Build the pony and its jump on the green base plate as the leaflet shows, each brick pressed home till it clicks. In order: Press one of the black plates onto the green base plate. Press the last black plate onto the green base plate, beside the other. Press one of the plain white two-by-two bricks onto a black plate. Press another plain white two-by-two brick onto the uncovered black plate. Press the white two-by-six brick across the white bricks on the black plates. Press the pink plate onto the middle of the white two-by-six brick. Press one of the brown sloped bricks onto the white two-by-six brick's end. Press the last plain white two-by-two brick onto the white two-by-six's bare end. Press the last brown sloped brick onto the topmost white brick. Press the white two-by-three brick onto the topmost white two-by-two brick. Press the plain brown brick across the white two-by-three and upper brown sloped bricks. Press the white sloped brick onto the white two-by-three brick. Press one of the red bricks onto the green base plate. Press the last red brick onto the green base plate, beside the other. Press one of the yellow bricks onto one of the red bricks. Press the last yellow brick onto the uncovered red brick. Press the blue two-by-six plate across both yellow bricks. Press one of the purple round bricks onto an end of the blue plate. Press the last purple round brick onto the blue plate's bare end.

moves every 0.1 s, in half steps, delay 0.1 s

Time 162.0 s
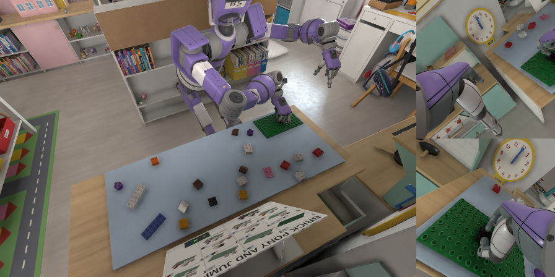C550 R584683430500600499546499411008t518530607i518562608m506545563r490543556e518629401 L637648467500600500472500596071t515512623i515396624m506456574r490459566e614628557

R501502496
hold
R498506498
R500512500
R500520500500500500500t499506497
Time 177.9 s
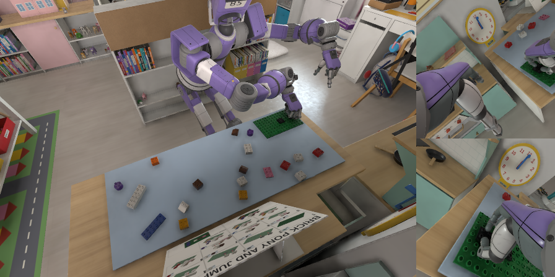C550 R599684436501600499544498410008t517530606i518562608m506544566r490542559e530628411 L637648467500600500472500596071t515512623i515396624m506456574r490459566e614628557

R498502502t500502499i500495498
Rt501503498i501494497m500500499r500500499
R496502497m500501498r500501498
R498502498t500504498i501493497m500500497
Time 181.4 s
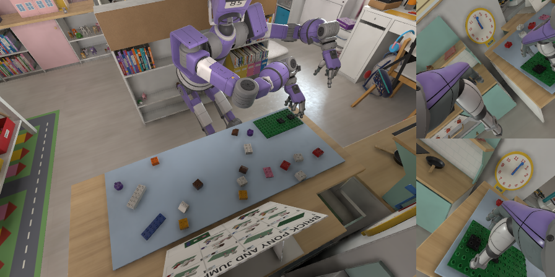C550 R599671437501600499544498410095t516491624i521604625m504596626r490540566e531622410 L637648467500600500472500596071t515512623i515396624m506456574r490459566e614628557

hold
hold
R500484490t500503501i500497501m500497500
R498470475t500509501i500492500m500490500
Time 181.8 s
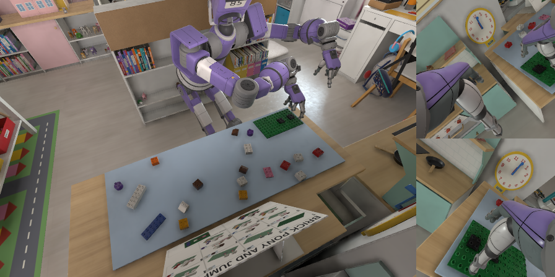C550 R599671437501600499544498410096t515488623i523604625m506606625r490540566e530622409 L637648467500600500472500596071t515512623i515396624m506456574r490459566e614628557

R494476446t500511501i500489500m500488500
R490490421t500512500i501490499m500488500
R487500405500498500500t500511500i501490500m500488500e449486451
R485504400500496500500t500511500i500488500m500488500
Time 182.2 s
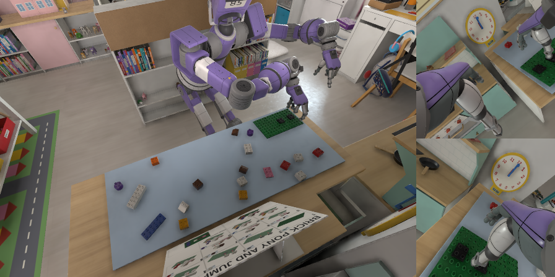C550 R597667423501600499544499410074t515502624i524591625m506591625r490540566e523619401 L637648467500600500472500596071t515512623i515396624m506456574r490459566e614628557

R486506395t500503500i500498500m500499500
R488504395500498500500t500507500i500497500m500498500r500500499
R487506393500498500500t500503500i500497500m500496500r500500501
R486506395500496500500t500504500i500495500r500500501e452490472
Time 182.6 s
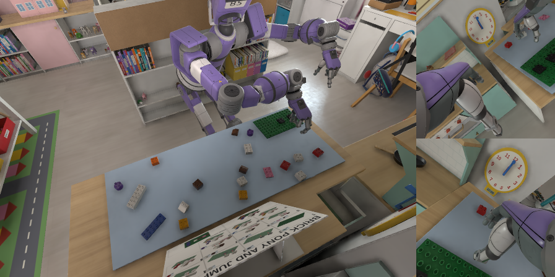C550 R595668400500600499546499411059t515511625i524584625m506585625r490540565e511618393 L637648467500600500472500596071t515512623i515396624m506456574r490459566e614628557

R486506397t500501500i500499500m500499500
R486504395500498500500t500507500i500497500m500498500r500500498
R486506397t499500500i500499500m500499500r500500499
R486506395500498500500t500504500i500497500m500496500r500500499
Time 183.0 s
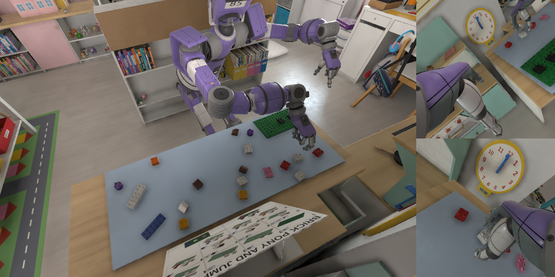C550 R591669378500600499548500412050t515515625i524580625m506581626r490540565e504617389 L637648467500600500472500596071t515512623i515396624m506456574r490459566e614628557

R486504397t500498500i500501500m501500500r500500501
R487506403500498498500i500501500e493494495
R491512418m500501500
R493516432498498500500
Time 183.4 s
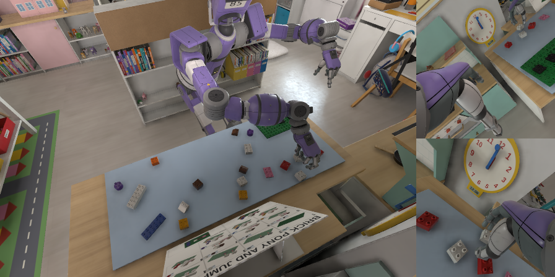C550 R589671356500600500549500413050t515514625i524580625m507580626r490540566e502617388 L637648467500600500472500596071t515512623i515396624m506456574r490459566e614628557

R496524461
R499526484
R499518496
hold
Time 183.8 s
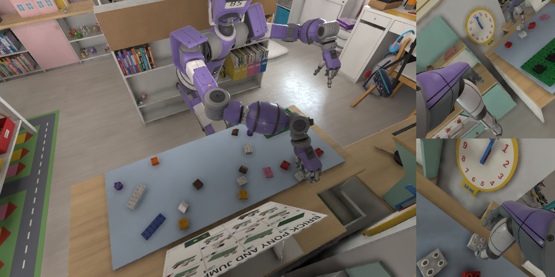C550 R588676348500600500550500413051t515514625i524580625m506580626r490540566e502619389 L637648467500600500472500596071t515512623i515396624m506456574r490459566e614628557

hold
R499516504t500503500i500497500m500497500
R499530506502502498500t500505500i500495500m500495500
R499532504t500505500i500495500m500495500
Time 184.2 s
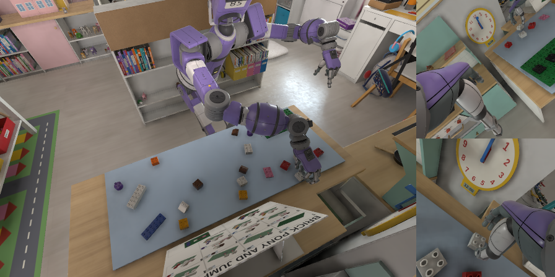C550 R588678349500600500550500413048t515515625i524578625m506578626r490540566e502621389 L637648467500600500472500596071t515512623i515396624m506456574r490459566e614628557

R500520502t500505500i500495500m500495500
R500510500t500504500i500495500m500495500
R500504500t500504500i500495500m500495500
Rt500505500i500495500m500495500
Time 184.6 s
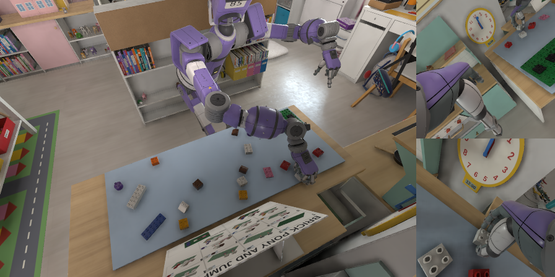C550 R588682349501600500549500413036t515521625i524572625m506571626r490540566e503623390 L637648467500600500472500596071t515512623i515396624m506456574r490459566e614628557

Rt500505500i500495500m500495500
Rt500505500i500495500m500495500
Rt500502499i500499499m500499499
Rt501513496i499494498m500494497r500500498
